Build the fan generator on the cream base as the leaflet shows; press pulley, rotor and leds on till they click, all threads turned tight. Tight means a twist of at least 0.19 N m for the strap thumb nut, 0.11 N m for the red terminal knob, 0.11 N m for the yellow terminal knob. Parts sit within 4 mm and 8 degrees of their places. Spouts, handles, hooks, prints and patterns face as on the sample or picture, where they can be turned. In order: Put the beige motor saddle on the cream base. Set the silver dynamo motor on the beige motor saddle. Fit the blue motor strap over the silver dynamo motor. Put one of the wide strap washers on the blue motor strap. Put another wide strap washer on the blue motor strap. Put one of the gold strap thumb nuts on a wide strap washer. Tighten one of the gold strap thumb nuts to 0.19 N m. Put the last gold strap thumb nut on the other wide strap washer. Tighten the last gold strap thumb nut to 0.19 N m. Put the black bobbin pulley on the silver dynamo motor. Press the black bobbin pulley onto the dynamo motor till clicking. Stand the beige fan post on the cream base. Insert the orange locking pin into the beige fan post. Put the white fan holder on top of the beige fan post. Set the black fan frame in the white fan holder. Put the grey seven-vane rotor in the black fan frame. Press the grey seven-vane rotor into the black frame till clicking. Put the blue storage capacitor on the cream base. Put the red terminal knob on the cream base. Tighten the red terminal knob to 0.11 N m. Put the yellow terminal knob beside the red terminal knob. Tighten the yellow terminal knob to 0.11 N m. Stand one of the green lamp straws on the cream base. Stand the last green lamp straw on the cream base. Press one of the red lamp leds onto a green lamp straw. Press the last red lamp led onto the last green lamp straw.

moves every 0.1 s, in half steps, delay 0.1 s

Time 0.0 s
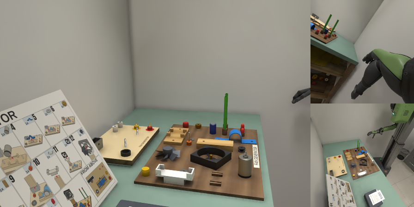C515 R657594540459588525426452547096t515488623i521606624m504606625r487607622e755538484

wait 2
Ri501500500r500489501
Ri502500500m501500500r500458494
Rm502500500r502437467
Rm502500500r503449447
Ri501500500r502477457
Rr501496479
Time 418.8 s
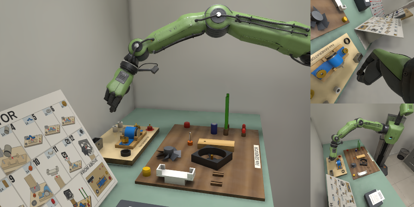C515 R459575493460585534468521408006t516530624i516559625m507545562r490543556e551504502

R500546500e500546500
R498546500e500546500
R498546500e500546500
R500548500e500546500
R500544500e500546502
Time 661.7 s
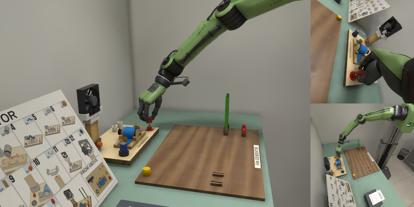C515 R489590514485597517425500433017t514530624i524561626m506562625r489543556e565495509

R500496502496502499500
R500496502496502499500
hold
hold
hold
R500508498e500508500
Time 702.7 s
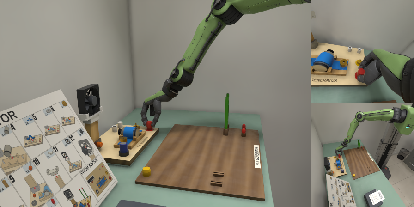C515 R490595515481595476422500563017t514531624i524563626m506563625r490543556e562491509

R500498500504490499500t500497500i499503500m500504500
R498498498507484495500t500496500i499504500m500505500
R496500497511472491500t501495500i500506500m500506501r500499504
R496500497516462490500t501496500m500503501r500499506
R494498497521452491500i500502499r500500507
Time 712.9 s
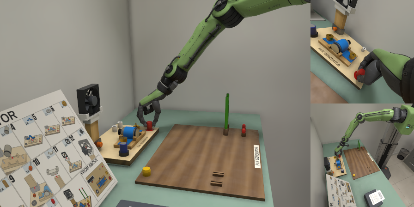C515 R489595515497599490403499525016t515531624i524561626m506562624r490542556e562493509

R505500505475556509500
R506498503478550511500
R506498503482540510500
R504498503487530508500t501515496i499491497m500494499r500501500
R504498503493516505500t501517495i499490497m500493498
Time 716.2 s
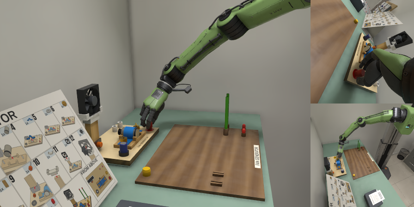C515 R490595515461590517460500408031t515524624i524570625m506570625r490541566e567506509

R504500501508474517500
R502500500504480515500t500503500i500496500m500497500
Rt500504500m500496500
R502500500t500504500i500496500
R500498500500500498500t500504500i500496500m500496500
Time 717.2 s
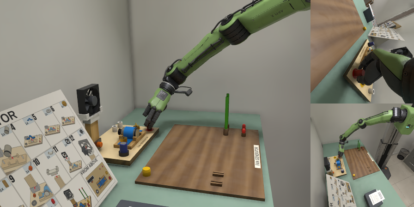C515 R490595515456588516465500406020t515528624i524562626m506564625r490541566e568507508

R494498499489542478500t501514496m500495498r500500497
R494498499487550476500t501512497i499495499
R494498499485556478500m500495498r500500497
R494498499481560479500i499494498m500494498r500500497
R494498501480562483500
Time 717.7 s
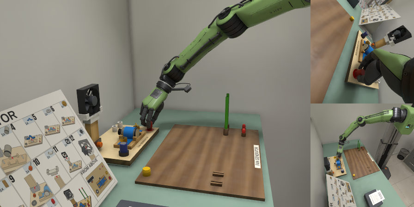C515 R490595515480596519432500427017t515530624i524562625m506563624r490541562e566501509

R495498503480564485500r500500497
R495498503478564487500
R497498504477564491500
R497500504481564493500t502511497i499495499r500501498
R499498504484562496500
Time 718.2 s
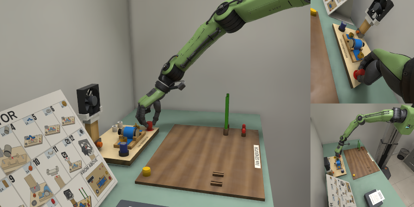C515 R489595515498600505403500475017t515530624i524562625m507563624r490541559e564496509

R499498504482562499500
R501500504477564503500m499496499r500501499
R501500504475564505500
R503500505475562507500
R503500505477556509500
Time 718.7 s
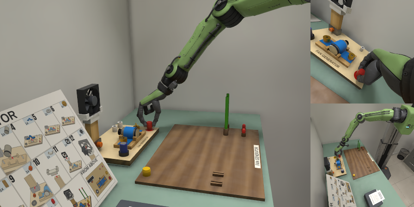C515 R490595515494599486406500535017t515530624i524562625m506563624r490542556e561492509

R504498503478550511500
R504498503482538510500
R504498503487528508500t501512497i498494498m500495499r499501499
R504498501493516507500t501514496i498493498
R502498500497506504500t501516495i498492497m500494498
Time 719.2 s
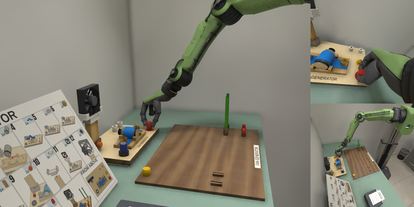C515 R490595515481595477422500563017t515530624i524562625m505562624r489543556e562491509

Rt501517495
Ri499491497
Rt501512497i499493498m500495499
R500500500t500504499i500498500m500498500
Rt500499500i499501500m500501500
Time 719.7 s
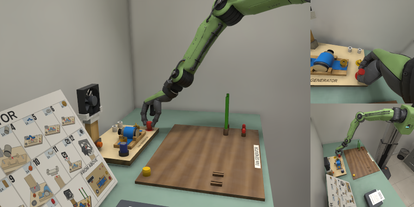C515 R490595515480595477422499563017t515530624i524563626m505563625r489543556e562492509

R500502500500498500500t500498500i499502500m500502500
R500500500500496500500t500497500i499504500m500503500
R500500500502492498500t500496500i500504500m500504500
R498500500505484495500t500495500i500506500m500505501r500498504
R498500498509474493500r501497506
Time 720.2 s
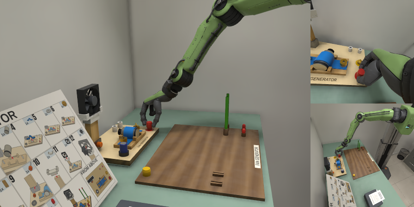C515 R490596515483596477419500558028t515525624i523568626m505568625r489543556e562492509

R498500498513464492500t500498500m501502500r501498507
R496500497517454492500m501501500r500499506
R497498495521446493500r500500504
R499498496523442495500r500500503
R499498494525440497500i500499499
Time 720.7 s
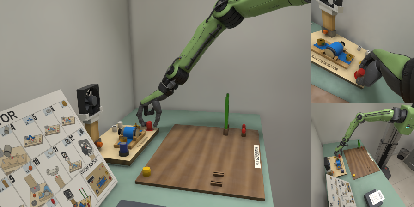C515 R489596515497599489402499520032t515523624i523571626m506570625r490541565e563494509

R501500496526440500500
R501500496526438500500
R501500496524438501500
R501500496522438505500
R503500496519440509500
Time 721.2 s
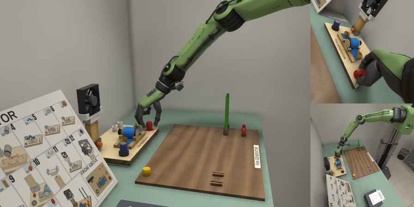C515 R489596515496599510406500466032t515523624i523570625m506570625r490541566e564497509

R505500497517442508500
R504498499515452510500
R502500498513460510500
R504500499509470507500
R504500499507478505500t500504500i501498501m500496500
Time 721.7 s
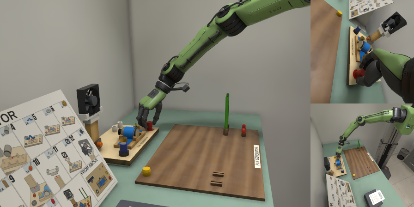C515 R490596515483597518427500431032t515523624i523570625m506570625r490541566e565501509

R502498500503488505500t500505500i501497501m500495500
Ri500496500m500495500
R500500500500502500500t500504500i500494500m500495500
Rt500504500i500494500m500495500
Rt500504500i500495500m500495500
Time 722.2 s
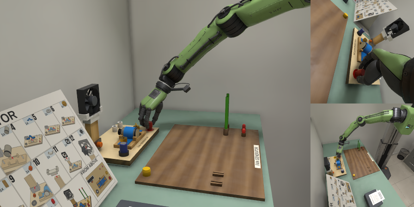C515 R489596515480596519431500428020t515529624i524564626m506563626r490541566e566501509

Rt500500499i500498500m500499500
Rt502520493i498490496m499491495r500500499
Rt505539482i497481492m499482490r500500497
Rt507550470i495474487m498475485
Rt507548471r500500497
Ri494475488m498475486r500500497
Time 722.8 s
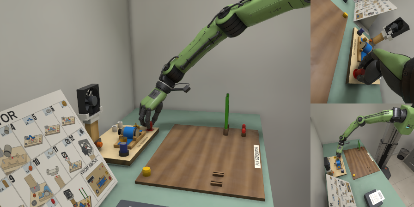C515 R490596515480596519430500428013t514532623i528559624m507561625r490541562e566501509

Ri492477489
R500496498r500500497
R498496498
Ri494475489r500501497
hold
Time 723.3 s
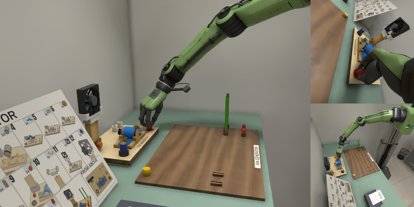C515 R490596515481596519431500428013t514533623i525560625m505561625r490541559e566501509

hold
R498496498498508498500i493475488r500501498
R498496498495516495500
R498494498493518495500r500501499
R498494498493520495500t509547470
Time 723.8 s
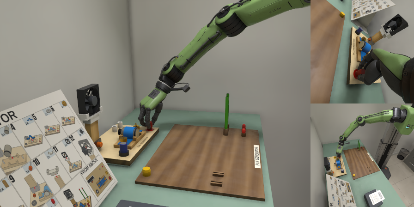C515 R490596515485597517425500434013t514532624i526559625m505561625r490543556e565501509

R496494497493528493500
R496494497491536493500
R496494497489538492500
R498494498489536494500
R498494498492524497500
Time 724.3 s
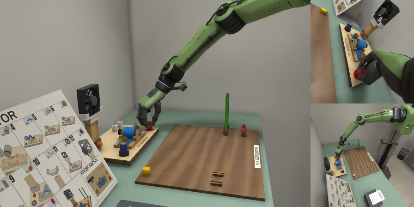C515 R490596515496599510408500461012t514532623i526559625m505560624r490543556e564498509

Rt510547470i493475487
hold
hold
R499494496496510497500
R499494496492522497500
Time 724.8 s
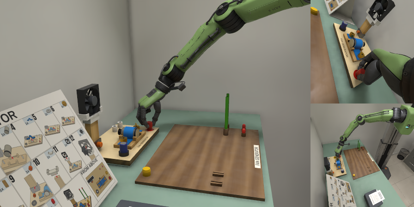C515 R489596515497600509406500465012t515532624i526560625m505560624r490543556e564497509

R498494498490528497500i493474486
R498494498490528497500
R498494498490528499500
R500494498492526499500
R501494496494518499500
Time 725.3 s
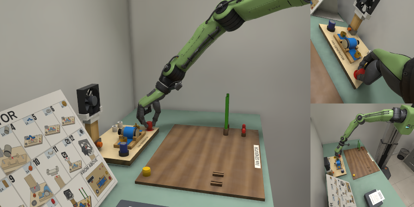C515 R489596515499600501400500490012t516532624i525560625m504560624r490543556e564496509

hold
hold
R499494496496510499500
R498494498494522499500
R500494498492528499500
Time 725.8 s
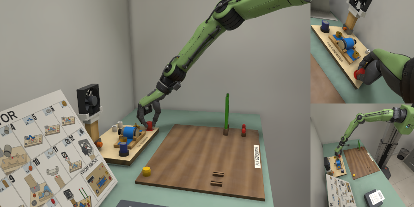C515 R489596515499600499400499502012t516532624i525560625m504560624r490543556e563495509

R500496500490528499500
R500496500488528500500t507547470i494472485m500477487
R500494500488526502500
R500496498490518501500
hold
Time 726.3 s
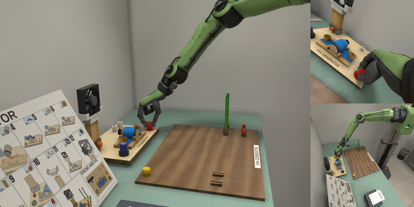C515 R489596515497600491402499521013t515532624i524560625m505560624r490543556e563493509

hold
hold
R500498498494510501500
R502498498488522502500m500478488
R504498499486528502500
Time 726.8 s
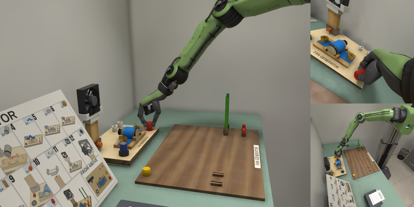C515 R490596515495599488405499530013t513532623i524560625m504561624r490543556e562493509

R502500498485528504500
R504500501487528504500m500476487
R504498503487528504500
R502500502490518503500
hold
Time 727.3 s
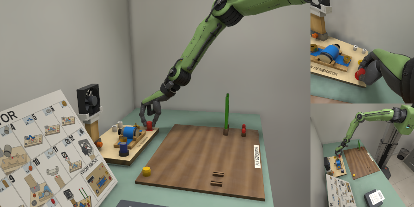C515 R490596515488598482413499549013t510533623i523561625m507562624r490543556e562492509

Rt514546471m497476488
hold
R501498496498500500500
R502498498494508501500
R502498498491516505500
R502498498489520507500
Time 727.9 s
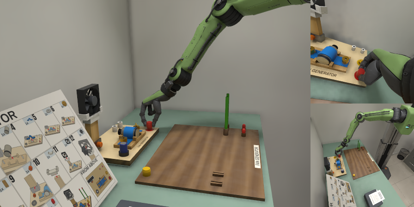C515 R490596515487597480415500553014t511533623i523561625m508562625r490543556e562492509

R504498499489520507500t515546470
hold
R502498498496504501500
R500498498498502502500t518546471i496470484m496474486
hold
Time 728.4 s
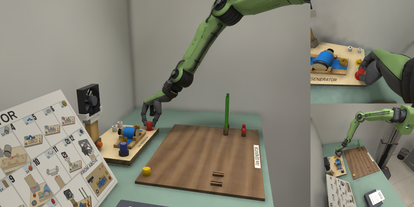C515 R490596515481595477422500562013t509534623i523561626m509563625r490543556e562492509

hold
R500498498502496498500t515537481i497477489m499480490
R498496498505492497500t505514496i499492497m500494498
R499496496502492498500t498499500i499501500m500502500
R497494494502492498500t496498499i497502500m499503500
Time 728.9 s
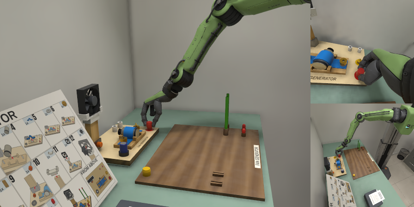C515 R490596516483596478420500560014t512532623i526562626m508562625r490543556e562491509

R497496495506484497500t498498499i499503500m500504500
R496496497511472493500t500497500i499503500m500504500
R496498497515464492500t503491501i499507500m499508500r500498504
R496498497517458492500t505492502i500505500r500497506
R498500498521450493500t504495501m499502500r500497507
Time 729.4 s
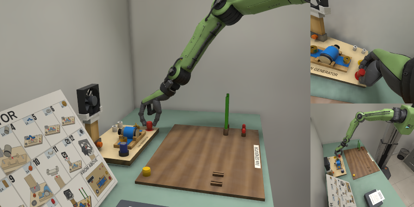C515 R489595515494599485407500537032t512524624i523570626m507572625r490541559e561492509

R498500498523442493500t503499501r500499506
R499500496521436497500
R501500496518436499500
R501500496520434503500r500501501
R503500496522434505500
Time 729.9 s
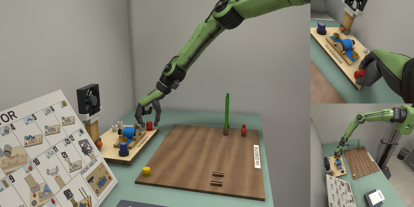C515 R489595515500600503401500483033t514523625i524570626m506571625r490540565e563496509

R503500496523434509500
R505498497523436511500
R504500499519444511500
R504500499515454510500
R502500498511466508500
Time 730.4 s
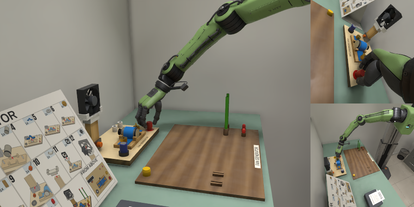C515 R489595514487598516421500439033t514523625i524570626m506571625r490541566e565500509

R502500498507476507500t501505500i500494500m500496500
R502500500503488505500t501506500i500493500m500495500
Rt500506500i500493500m500495500
Rt500505500i500493500m500495500
Rt500500499i500493500m500495500
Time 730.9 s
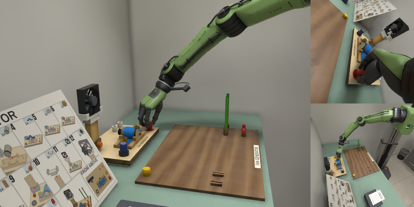C515 R490595515481596518431500428022t515528625i524563626m506566625r490541566e565501509

Ri500498499m500495500
Rm500497500
Rt502523494i498488496m500492496r500500499
Rt504541483i496479492m499484491r500500497
Rt504540482i496479492m499484491
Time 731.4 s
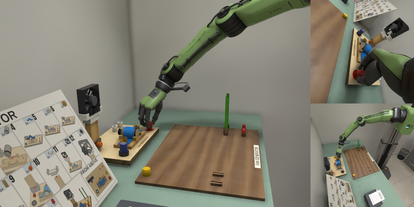C515 R489595514481597518431500428016t516529624i524560626m506561625r490541565e565501509

Ri496478491m499483491r500500497
R500498498500502500500r500500497
R500498498498508498500t504540480i495477490m500481490
R498498498497514495500t505544475i491477489m500479488r500500497
R496498499495518495500t508547471i492476488m499475485
